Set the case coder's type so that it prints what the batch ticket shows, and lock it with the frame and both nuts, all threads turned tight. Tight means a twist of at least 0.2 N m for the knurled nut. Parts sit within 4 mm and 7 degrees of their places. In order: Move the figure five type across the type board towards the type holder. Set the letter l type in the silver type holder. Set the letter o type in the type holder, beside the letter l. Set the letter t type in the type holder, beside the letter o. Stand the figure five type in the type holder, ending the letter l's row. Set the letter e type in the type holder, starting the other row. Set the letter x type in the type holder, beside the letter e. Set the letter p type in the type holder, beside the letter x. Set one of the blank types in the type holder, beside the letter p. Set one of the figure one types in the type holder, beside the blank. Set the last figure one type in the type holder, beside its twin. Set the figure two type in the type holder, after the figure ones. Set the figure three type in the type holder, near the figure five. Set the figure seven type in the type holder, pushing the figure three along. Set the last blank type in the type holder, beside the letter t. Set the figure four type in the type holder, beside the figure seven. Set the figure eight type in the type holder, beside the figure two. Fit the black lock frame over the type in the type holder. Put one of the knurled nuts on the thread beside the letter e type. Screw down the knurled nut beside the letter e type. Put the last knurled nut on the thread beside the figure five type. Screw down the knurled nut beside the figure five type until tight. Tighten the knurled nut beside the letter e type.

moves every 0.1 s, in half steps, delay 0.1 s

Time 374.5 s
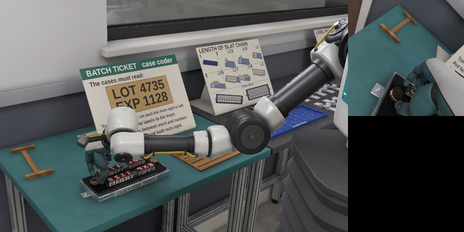C523 R449645494500600499434501575026t511516625i515570625m507543574r490540566l479539559e546593475

R483496443t504508500
R526494428t510514500
R559500462t505511499
R562496513t501502500
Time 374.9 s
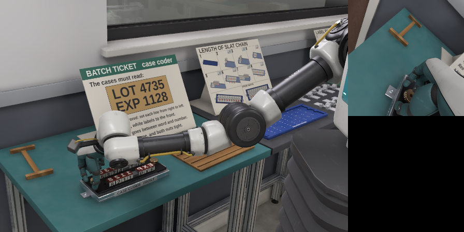C523 R451645483499600500434500575018t516525624i516571626m507543574r490540566l479539559e548594469

R523496555t499499500
R484502576t499498500i499491499
R450496538i499491499
R443496491i499498500
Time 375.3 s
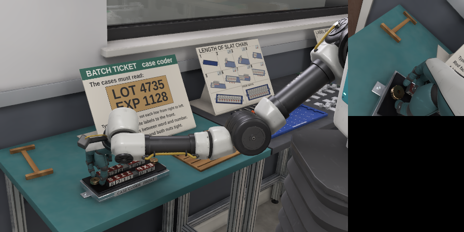C523 R450645494500600499434500575024t512518625i516569626m507543574r490540566l479539559e547593475

R474496448i499500500
R516494424t511512500i500501500
R552496452t509514499
R565498501t502503500
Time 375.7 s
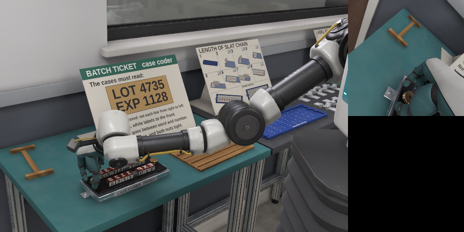C523 R450645483500600500434500575017t516525624i515570626m507543574r490540566l479539559e548593469

R531496550t499499500
R492500577
R458498550i499489498
R443494502i499497499
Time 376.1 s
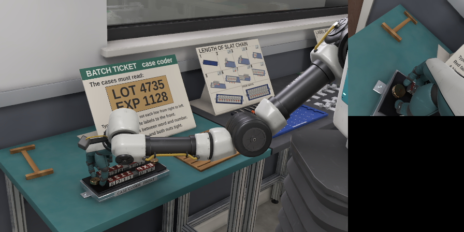C523 R450645494500600499434500575023t513519625i515570625m507543574r490540566l479539559e547594475

R466496456i499500500
R508496428t509511500i500501501
R545496443t511515500
R566500488t503505500
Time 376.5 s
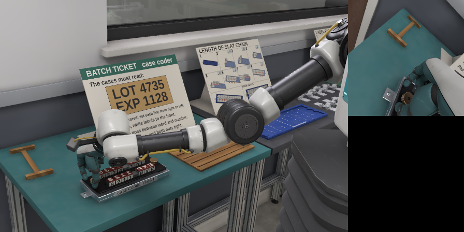C523 R450645484500600500434500575018t516524624i515570626m507543574r490540566l479539559e547592470

R541496526t499500500
R502500536t498498500i499494499
R480498522i498487498
R480496507i499491498
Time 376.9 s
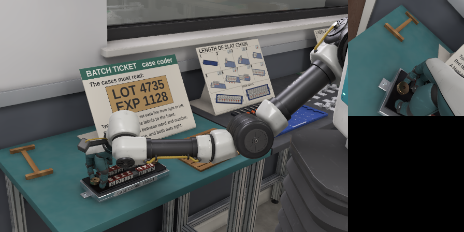C523 R452645489499600500434500575018t515524624i516571626m507543574r490540566l479539559e549595472

Rt500499500i499498499
R499498497i500501500
Ri500502501
hold
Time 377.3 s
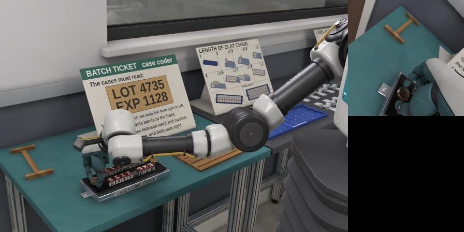C523 R450645489500600500434500576018t515523624i515569625m507543574r490540566l479539559e548594472

hold
hold
R503496499
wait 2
R504494474
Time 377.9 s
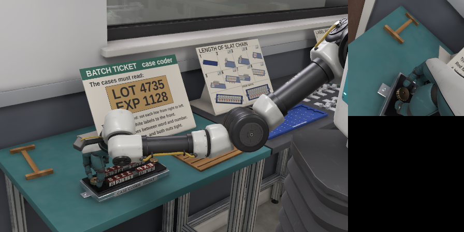C523 R450645489500600500434500576019t515523624i515570626m507543574r490540566l479539559e548594472

R508494454
R527494472
R540496514i500497499
R514500554i500492499
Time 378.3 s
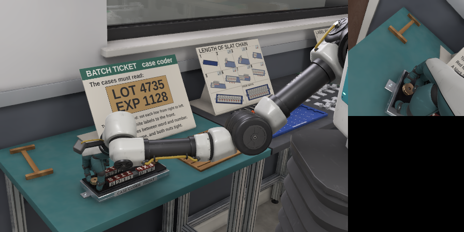C523 R453644486499600500434500575024t515523624i516580627m507543574r490540566l479539559e551597470

R479500567501502498500i499487498
R448494532i500492499
R444496488i500499500
R479496446t504507499i500501500
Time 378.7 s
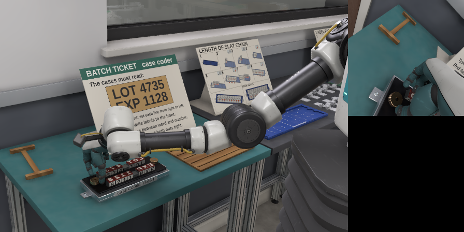C523 R448645493501600500435501576028t506513624i515568625m507543574r490540566l479539559e543589475

R522494427t511513500i500502500
R556500458t507512499
R562496506t501502500
R528496553t499499500
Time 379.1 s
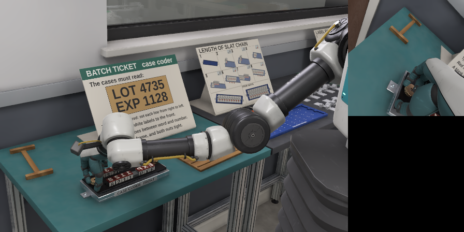C523 R452644484499600499434499575020t517526624i517577626m507543574r490540566l479539559e551596469

R488500575i498492499
R454496544i499490499
R442496498i500498500
R471496451
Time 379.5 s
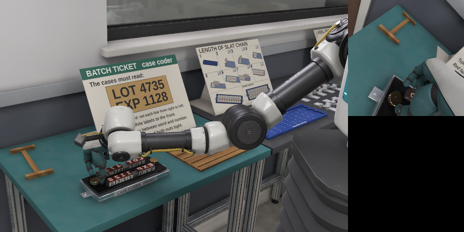C523 R448645493501600500435501576028t507514624i515569625m507543574r490540566l479539559e544590475

R514496426t510512500i500501500
R548496446t510515499
R565500495t502504500
R535494545t499499500
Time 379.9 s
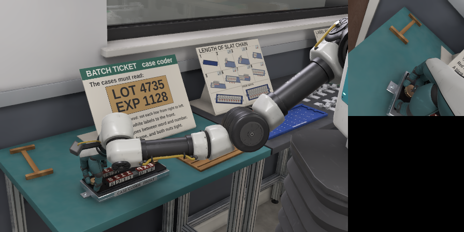C523 R452645484499600499434500575019t517526624i517576626m507543574r490540566l479539559e550596469

R496500576i499494499
R461496553i499489499
R442496504i499497500
R461496458i499500500
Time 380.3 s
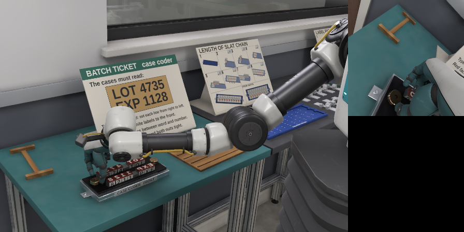C523 R449645494501600500435501576027t508515624i515569625m507543574r490540566l479539559e544591475

R502496432t509510500
R541494439t512514500
R564500481t503506500
R548496531t499500500
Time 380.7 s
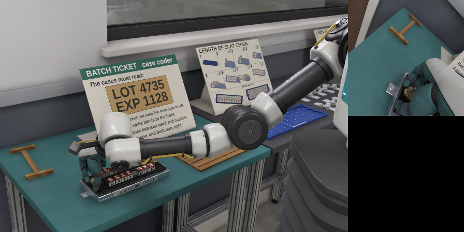C523 R451645483499600500434500575019t517525624i516575626m507543574r490540566l479539559e550595469

R508500568i499495499
R469498563i499488499
R442494519i500496500
R451496471i500499500
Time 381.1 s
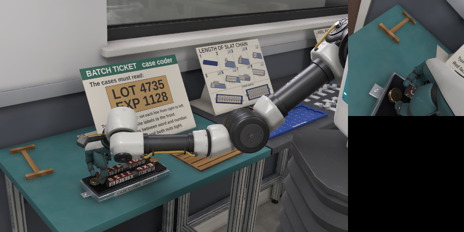C523 R449645494500600500435500576026t510516625i515569625m507543574r490540566l479539559e545592475

R489496437t506509500
R529494430t512514500
R561500469
R558496518t501501500
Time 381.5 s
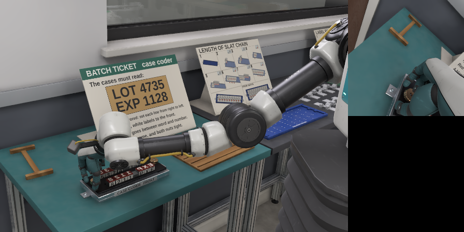C523 R451645483499600500434500576018t516525624i516572626m507543574r490540566l479539559e549594469

R518498560t499498500
R480500574i498490499
R449496533t499499500i499493499
R445496486i499499500
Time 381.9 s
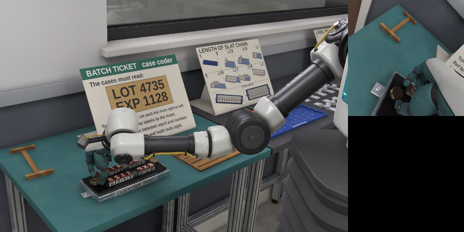C523 R450645494500600500435500576025t512517625i515569625m507543574r490540566l479539559e546593475

R477496445t503507499
R519494428t510513500i500501500
R553498455t508514499
R564498503t502503500
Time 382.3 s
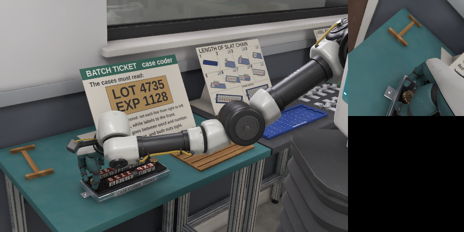C523 R450645484500600500435500576017t516525624i515571625m507543574r490540566l479539559e548593470

R532496548t500499500
R493500575i499492499
R472496540t499498500i500489499
R480496490i500497500
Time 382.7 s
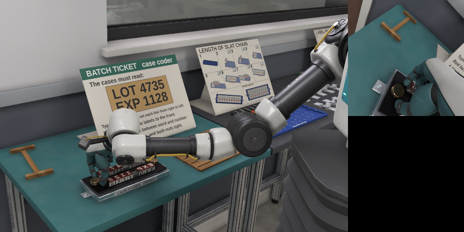C523 R451645494500600500435500576020t514522625i516570625m507543574r490540566l479539559e548595475

R496498462i499500500
Rt502503500
hold
R503496499
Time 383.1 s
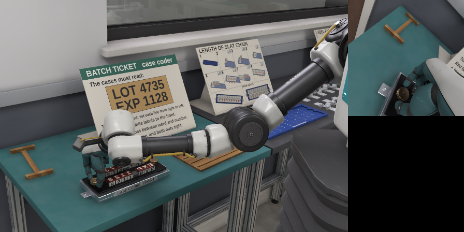C523 R450645489500600500435500576018t515524624i515570625m507543574r490540566l479539559e548594472

hold
R504496491t500499500
R505494467
R511494457
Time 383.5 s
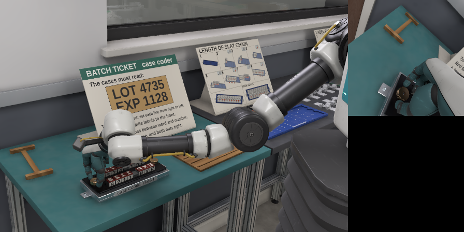C523 R451645487500600500435500576019t515524624i515570626m507543574r490540566l479539559e548594471

R530494484
R537498526
R508500560i500490499
R470498561i500487498
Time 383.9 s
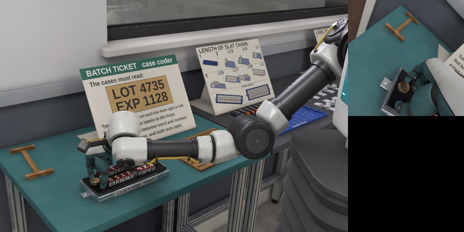C523 R454645490500600500435500576020t515523624i515573626m507543574r490540566l479539559e551598472

R444494524i500495499
R450498479i500501500
R488496441t505508500
R529494430501500503500t512514500
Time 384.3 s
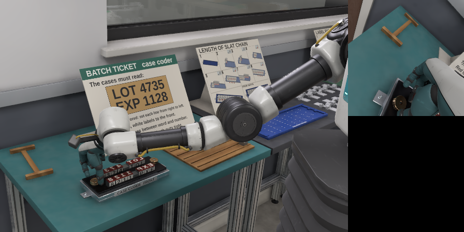C523 R446645489500600500434500576026t511516625i515570625m507543574r490540566l479539559e543587473

R560500464t507511499
R559496514t501502499
R519498558t499499500
R481500572i499489499
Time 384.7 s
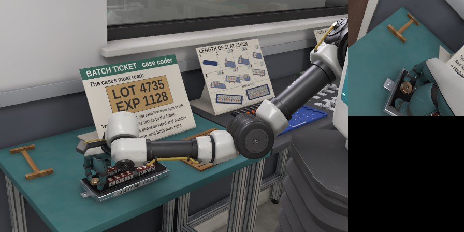C523 R454645489500600500434500575020t516525624i515575626m507543574r490540566l479539559e552598471

R449494535t499498500i500493499
R444496488t499499500i500498500
R477496445t503507500i499500500
R518494425t511512500i500501500
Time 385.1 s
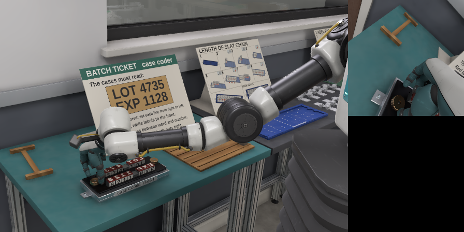C523 R447645490500600500434500575028t508513624i515569625m507543574r490540566l479539559e542587474

R552498452t510515499
R564498503t502503500
R531496550t499499500
R492500577
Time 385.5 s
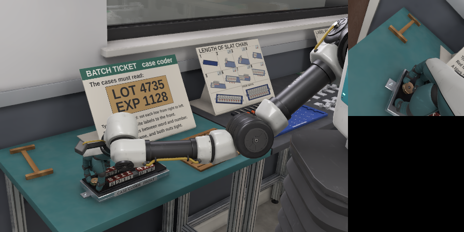C523 R454645487499600500434499575021t516525624i516578626m507543574r490540566l479539559e552598471

R457496547i499489499
R444496500i499497500
R466496456i499500500
R505494431t509510500i500501500
